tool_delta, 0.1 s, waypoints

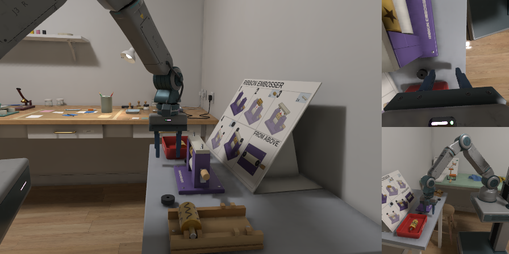R -64 236 759, 1 100 -1, -99 0 -13, 50. Camera 274, 1 20 98, 100 -3 0

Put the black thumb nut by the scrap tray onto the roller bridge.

R496479500500500500500
